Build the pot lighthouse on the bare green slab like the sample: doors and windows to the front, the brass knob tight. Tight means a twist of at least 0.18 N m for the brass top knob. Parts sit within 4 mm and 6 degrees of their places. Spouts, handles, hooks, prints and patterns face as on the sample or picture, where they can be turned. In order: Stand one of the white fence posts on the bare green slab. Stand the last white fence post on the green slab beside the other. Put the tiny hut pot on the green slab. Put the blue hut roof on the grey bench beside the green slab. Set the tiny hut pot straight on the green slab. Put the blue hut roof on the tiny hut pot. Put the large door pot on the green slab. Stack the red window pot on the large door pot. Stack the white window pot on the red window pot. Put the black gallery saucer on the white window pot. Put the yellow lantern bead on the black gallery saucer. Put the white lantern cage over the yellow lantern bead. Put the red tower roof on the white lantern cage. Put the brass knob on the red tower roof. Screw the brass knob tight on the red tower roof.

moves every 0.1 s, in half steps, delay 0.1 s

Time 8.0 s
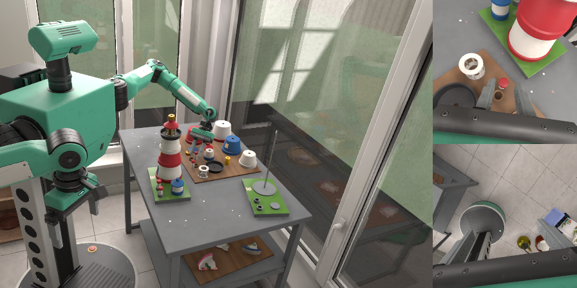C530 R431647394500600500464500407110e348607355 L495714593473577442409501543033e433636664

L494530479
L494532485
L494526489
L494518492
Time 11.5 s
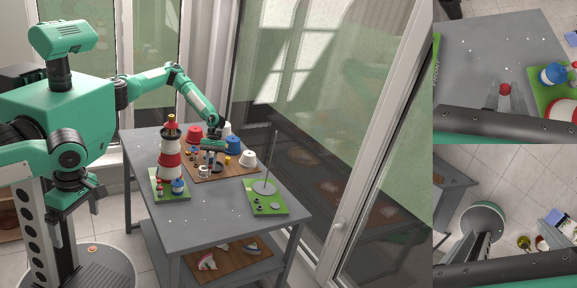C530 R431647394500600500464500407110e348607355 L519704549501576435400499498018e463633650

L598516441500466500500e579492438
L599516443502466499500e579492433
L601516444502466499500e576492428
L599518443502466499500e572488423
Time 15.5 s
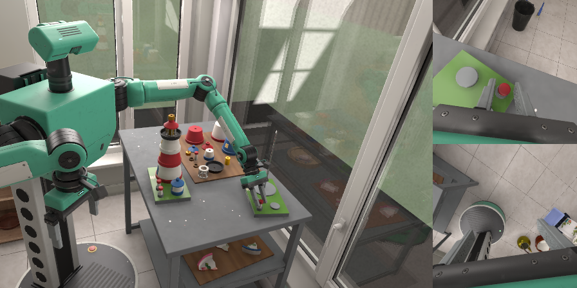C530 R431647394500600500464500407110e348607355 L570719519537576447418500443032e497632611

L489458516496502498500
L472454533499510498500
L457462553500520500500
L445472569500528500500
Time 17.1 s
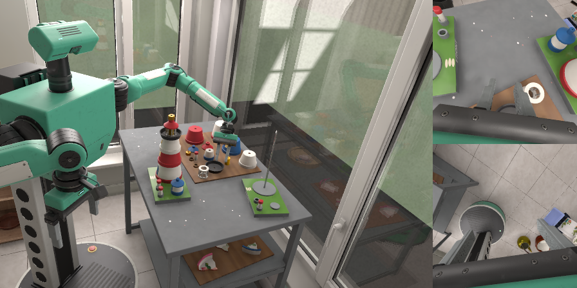C530 R431647394500600500464500407110e348607355 L523707579485576437403501524032e453635656

L432514589501536502500
L432516589500536500500
L433518588500536500500
L435518584503534500500
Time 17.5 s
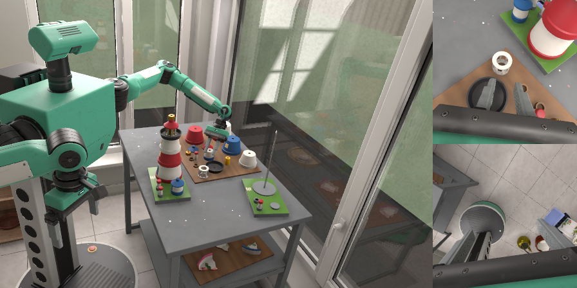C530 R431647394500600500464500407110e348607355 L509710598469576443412501548032e444634660

L442514576503530500500e472500509
Re504502499 L453510561501524502500e476504508
L467508542500518500500
L483502520500510500500
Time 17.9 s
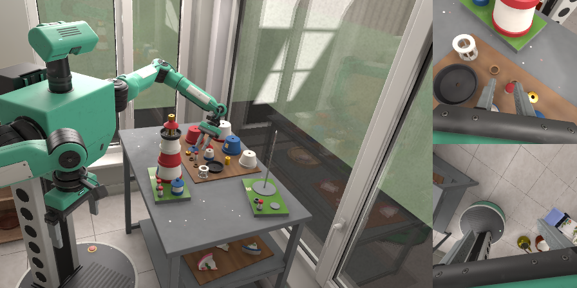C530 R431646394500600500464500407110e348608355 L499713612460576450423501563032e439634662

hold
hold
L499502498
L495514496
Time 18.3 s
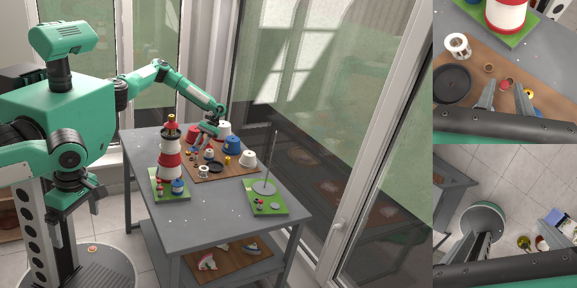C530 R431647394500600500464500407110e348608355 L499713612458576451424500564032e439634662

L491526492502500499500
L489532488
L489532488
L490526490
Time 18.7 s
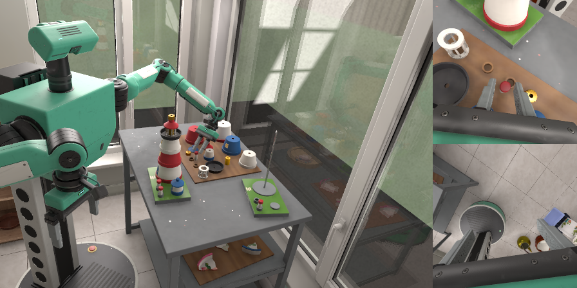C530 R431647394500600500464500407110e348608355 L497720610459577451424500565032e440634662

L492518493
L496510498
L497502500
hold
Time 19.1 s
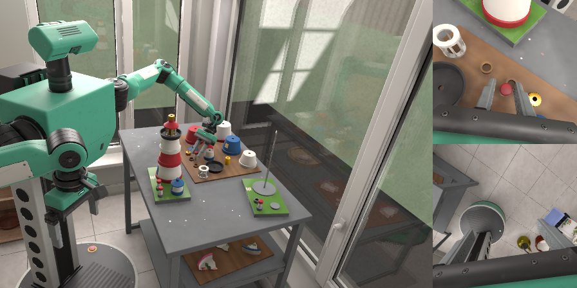C530 R431647394500600500464500407110e348608355 L496723610459577451424500565032e441635661

L497498500500500500480
hold
hold
hold
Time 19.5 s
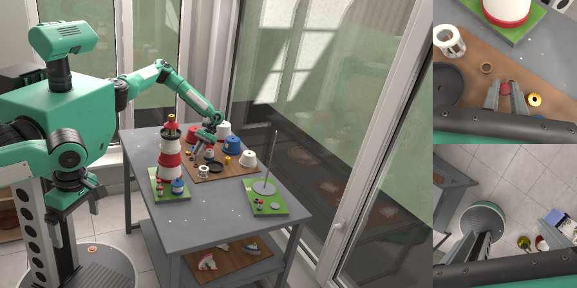C530 R431647394500600500464500407110e348608355 L496723610459577451424500565018e441635661

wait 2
L499476498500500500490
L504452495500498500500
L516446478500492500500
L533454458500486500500
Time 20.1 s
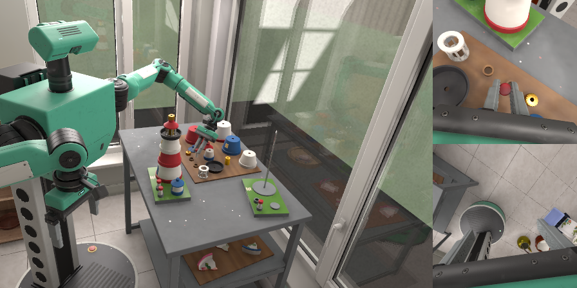C530 R431647394500600500464500407110e348608355 L498715608460577450422500562018e439634662

L553466437500478500500
L568474424500472500500
L573480417500468500500
L573480415499468498500
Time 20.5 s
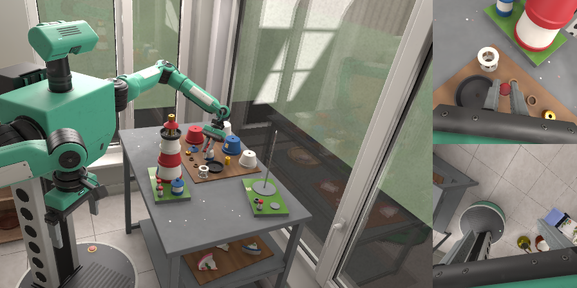C530 R431647394500600500464500407110e348608355 L511710593470577444412499547018e448635659

L573482415499468498500
L575486416499468498500
L575492416500468500500e559498468
L575494416502466499500e561496464
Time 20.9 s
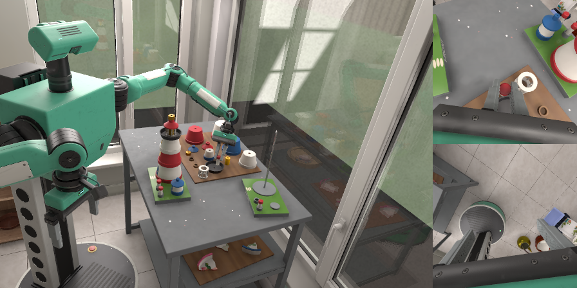C530 R431647394500600500464500407110e348608355 L527707575483576438403499525018e459636653

L576496415500466497500e561498459
L576502418499468498500e563500455
L574506419499468498500e564500449
L574510419502468499500e562502446
